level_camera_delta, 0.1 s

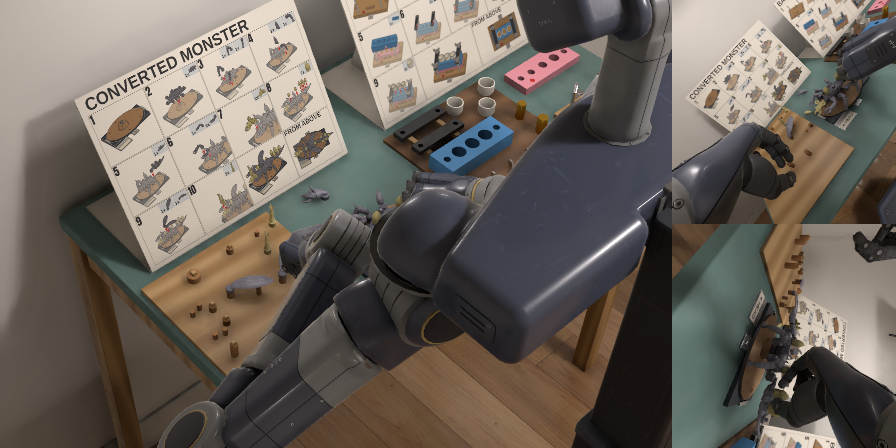R 155 1273 1243, -18 56 81, -97 1 -23, 6, tips 14 31 124, 16 61 126, 6 44 71, -10 40 64, -22 39 57. L -2 1199 998, 1 100 0, 38 -1 -92, 11, tips 15 -34 125, 24 -60 125, 6 -60 125, -10 -40 66, -22 -39 59. Base. Camera 1345, 1 73 68, 100 -1 0

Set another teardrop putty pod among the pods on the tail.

R501500501500500500505t501496501i500500500m500500500r500500500l500500501 L500500500t500500500i500501500m500500500r500500500l500500500 B500500500
